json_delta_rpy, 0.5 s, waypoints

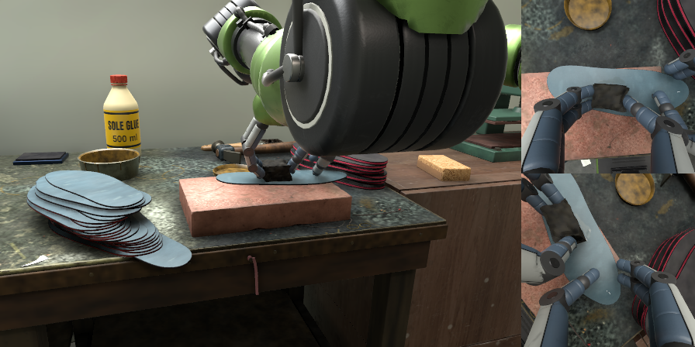R 556 54 64, 34 26 -90, 87 -46 19, 24, tips 0 -21 146, 12 20 147, -12 20 147. L 537 145 68, 34 -4 -94, -13 -99 0, 37, tips 0 27 146, 12 -26 147, -12 -26 147. Camera -94 360 259, 92 -27 -30, -28 -96 2

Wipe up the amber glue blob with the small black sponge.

{"right": {"position": {"x": -0.3, "y": 0.6, "z": -3.7}, "rotation": {"roll": -0.2, "pitch": -0.1, "yaw": 0.0}, "grip": 0.22, "thumb": {"thumb_x": 0.0, "thumb_y": -4.1, "thumb_z": 0.6}, "index": {"index_x": 0.0, "index_y": -0.4, "index_z": 0.2}, "middle": {"middle_x": 0.0, "middle_y": -0.4, "middle_z": 0.2}}, "left": {"position": {"x": 10.6, "y": 0.6, "z": 8.5}, "rotation": {"roll": 0.1, "pitch": 0.1, "yaw": 0.0}, "grip": 0.27, "thumb": {"thumb_x": 0.0, "thumb_y": -1.9, "thumb_z": -0.3}, "index": {"index_x": 0.0, "index_y": 1.4, "index_z": -0.4}, "middle": {"middle_x": 0.0, "middle_y": 1.9, "middle_z": -0.4}}}
